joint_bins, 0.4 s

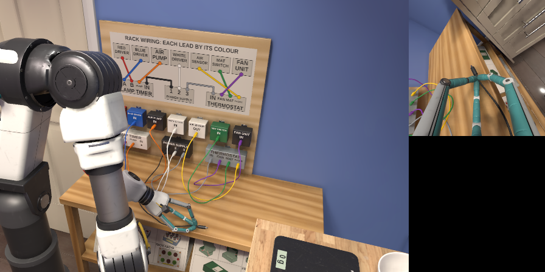R joints -16 13 -26 96 -43 -87 -73, 337 -362 763, 23 -71 -67, -21 63 -74, 1, tips 0 -5 201, 9 3 200, -6 3 200. Torso joints 514. Base. Camera -521 -507 1629, 86 12 -50, 17 -99 4

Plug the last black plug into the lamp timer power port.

131 128 129 133 129 124 122 0 128 134 126 121 124 125 135 124 125 128 128 128 128
